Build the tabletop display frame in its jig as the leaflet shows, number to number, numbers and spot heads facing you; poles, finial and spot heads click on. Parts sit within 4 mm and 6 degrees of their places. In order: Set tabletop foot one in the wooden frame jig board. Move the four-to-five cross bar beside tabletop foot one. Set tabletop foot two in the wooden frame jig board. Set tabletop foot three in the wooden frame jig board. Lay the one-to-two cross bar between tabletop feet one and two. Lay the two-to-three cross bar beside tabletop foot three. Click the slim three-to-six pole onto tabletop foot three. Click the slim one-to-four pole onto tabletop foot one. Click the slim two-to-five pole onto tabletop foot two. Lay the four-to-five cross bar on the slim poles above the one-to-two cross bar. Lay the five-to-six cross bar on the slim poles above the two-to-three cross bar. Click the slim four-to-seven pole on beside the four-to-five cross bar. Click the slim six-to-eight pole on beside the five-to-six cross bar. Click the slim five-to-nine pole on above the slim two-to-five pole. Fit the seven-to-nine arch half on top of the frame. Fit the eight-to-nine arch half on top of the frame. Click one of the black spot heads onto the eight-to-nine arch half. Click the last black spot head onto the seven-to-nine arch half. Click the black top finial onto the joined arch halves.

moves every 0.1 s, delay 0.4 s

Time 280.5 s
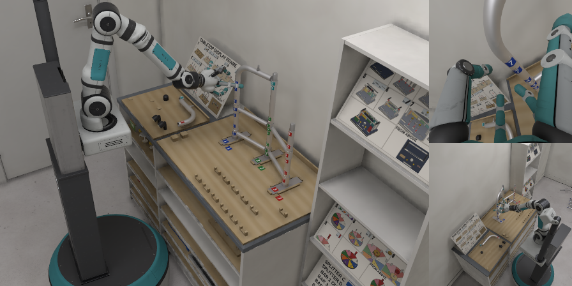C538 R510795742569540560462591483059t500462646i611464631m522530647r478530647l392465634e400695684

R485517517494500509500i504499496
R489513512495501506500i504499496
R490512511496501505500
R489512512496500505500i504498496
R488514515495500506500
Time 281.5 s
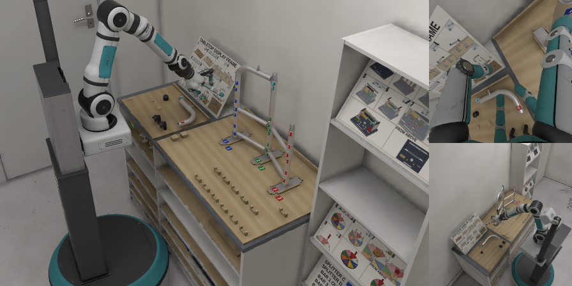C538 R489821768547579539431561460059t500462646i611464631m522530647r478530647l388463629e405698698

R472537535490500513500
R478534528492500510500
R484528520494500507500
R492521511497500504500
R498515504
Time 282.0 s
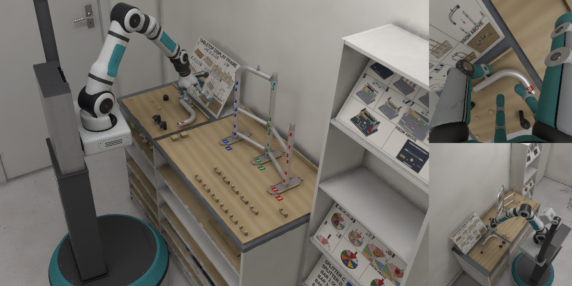C538 R471844789521597514417525450059t500462646i613463629m522530647r478530647l388463629e414713723

R501507500
R500501499
hold
hold
R502509499t500502500m498498500r502498500
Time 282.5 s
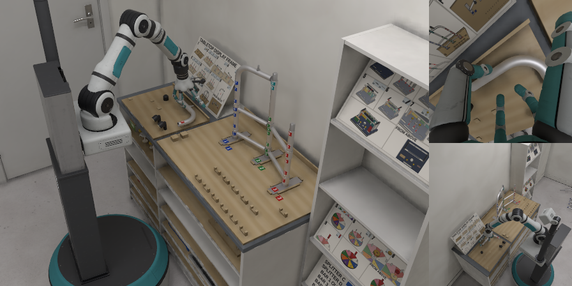C538 R465856796512599506415514448059t500462646i613463629m522530647r478530647l388463629e417722732

R505520500501499501500t500505500m497496500r504495500
R505523500m497496500
R503518501t500505500m497495499r504495499
R501513500t500505500m497495499r504495499
R500509500m497496500r503495500
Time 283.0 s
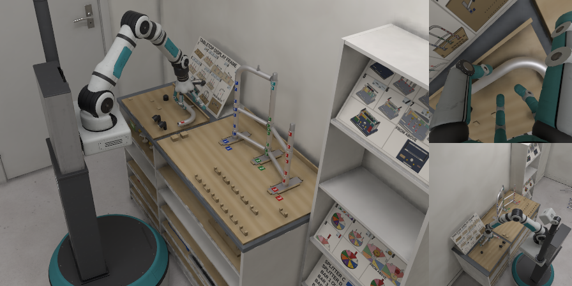C538 R466861797511599507416513448055t500464646i613463629m521529647r479529647l388463629e419725734

Rt500504500m497497500r503496500
Rt500504500m497497500r503496500
Rt500504500m497496500r503496500
R500499498t500505500r503496500
Rt500505500m497496500r503496500
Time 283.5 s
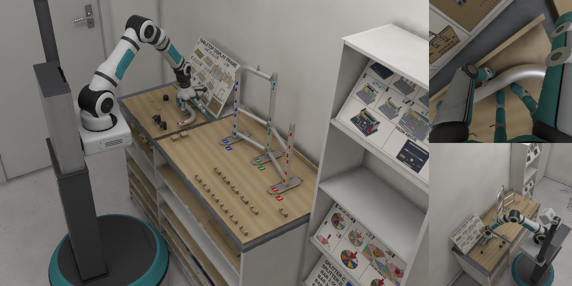C538 R467868797511599508416513448040t500471646i613463629m517523647r484522647l388463629e422729737

Rt500505500m497496500r503496500
Rt500505500m497496500r503496500
Rt500499500m497496500r500499500
R499499499m497496500
Rt500514493i497501503m494491494r507489493l502501502
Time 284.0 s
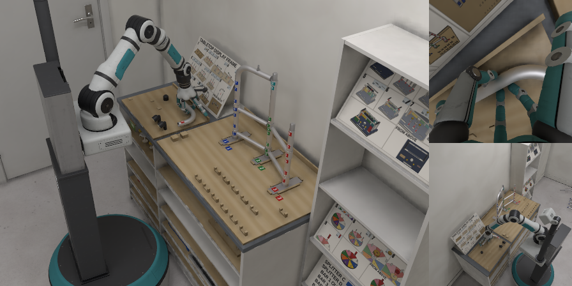C538 R467868797511599508416514448028t500477647i613463629m513518647r488517647l388463629e422729737

Rt500527484i494502505m488483487r514481486l505502504
Rt500535475i494502505m484477480r518475479l506502505
Rt500533476i494502505m487477482r516475480l506502505
Ri494502505m489477483r512475482l506502505
Ri494502505m490477484l506502505
Ri494502504r511474482l506502504
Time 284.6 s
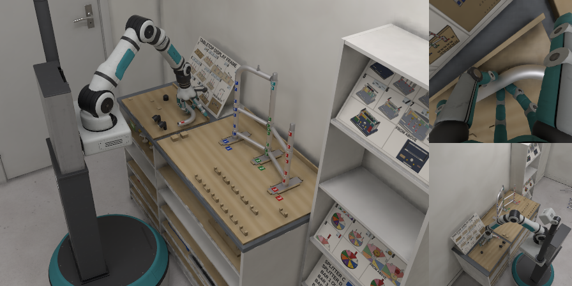C538 R467868797511599508416514448020t500480646i611464631m509515646r491515646l389464631e422729737

Ri494502504m491476484l506502504
R501498499i494502504r510474482l506502504
Ri493502504m492476484l507502504
Rr509473481
hold
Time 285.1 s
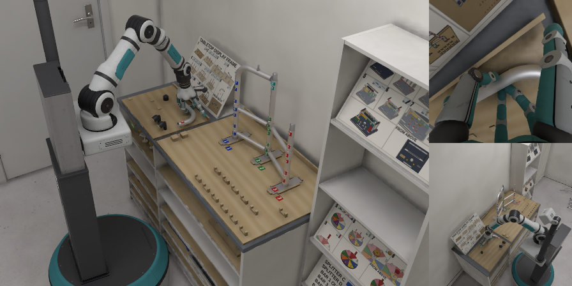C538 R467868797511599508416514448018t500481646i602467638m507514645r493515645l398467638e422729737

Ri496501502m493476483r508473481l504501502
R499497499
R499494499i496501502m493476484l504501502
R500487497501500499500
R501478495501501498500m494476485r507472482
R504468490503501497500
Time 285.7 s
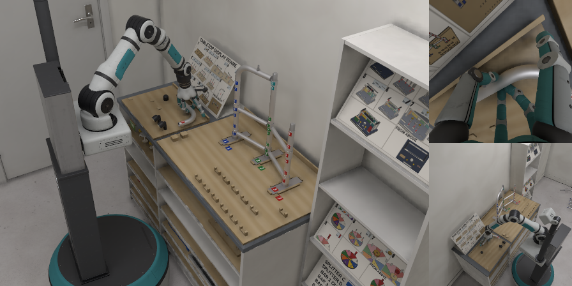C538 R467868797511599508416514448018t500481646i593470643m507514645r493514645l407470643e422729737

R508462483505501496500m495476485r506472482
R512458476506502495500
R514458473506503494500m496476485
R515459472507503493500
R515460471507503492500m497476486r505473483
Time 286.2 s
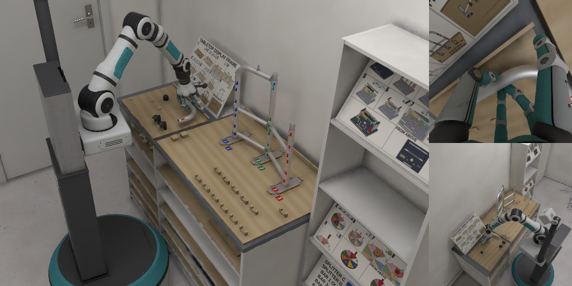C538 R469857795515598511416518449018t500480646i589471645m507514644r493514645l411471645e418719729

R514460470508503491500
R514460471508503490500m498476486r504473483
R515460471508502490500
R515460471508502490500t500532476m499476487r503473483
R515460470508503489500
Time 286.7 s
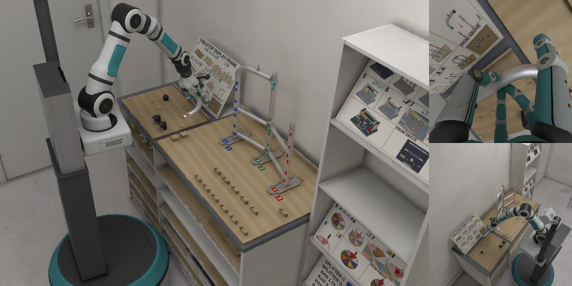C538 R476838782526594521417533456017t500480646i589471645m507513644r493513645l411471645e412707714

R515460471508503488500
R512467476507502490500m500476487r502473483
R507480485504502494500
R504489491502501496500
R504491493501501497500m501476488r501472484
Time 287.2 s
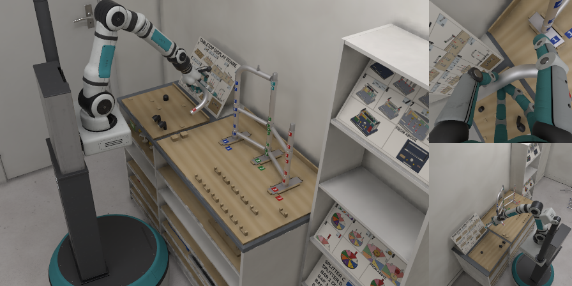C538 R486814766546581535424557468017t500480646i589471645m507513644r493513645l411471645e398695692

R504491493501501497500
R503491493502501497500
R503491492502501497500m502476488r500472484
R503491492502501497500
R502492493
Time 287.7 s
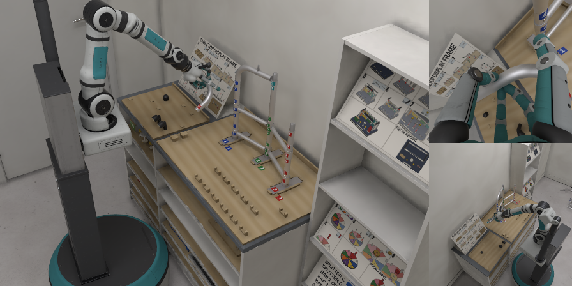C538 R490806760554574539429565474017t500480646i589471645m507513644r493513645l411471645e394694688

R502491494501500498500t500533475m504476488r500472484
R503490493502500497500
R504488491503501496500
R505486489503502495500m505476488r499472484
R505484488502502494500
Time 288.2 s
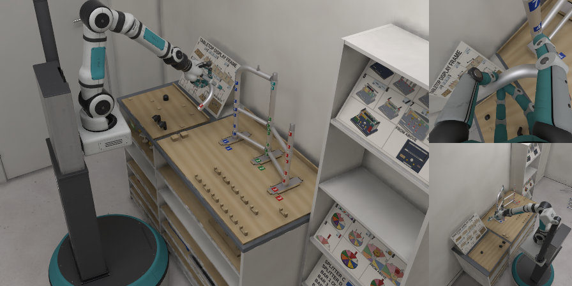C538 R491801757558571541432569477017t500480646i589471645m507513645r492513645l411471645e390693684

R505484488502502493500
R506484487503502493500m506476489r498472485
R509477482504503491500
R513467475505503488500
R515461471506503486500r497471485
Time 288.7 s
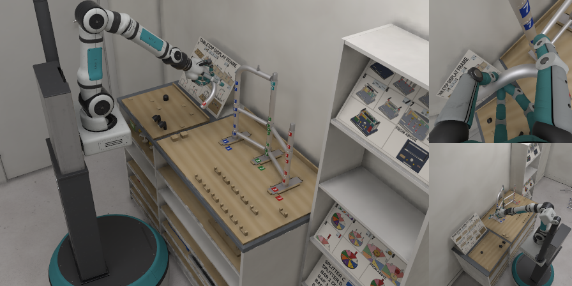C538 R494795753563565543436575480017t500480646i589471645m507513645r492513645l411471645e387693682

R515461470506503485500
R518463469505503486500m507476489r496471485
R521466468504504487500
R525471467504505487500
R529476466503505488500
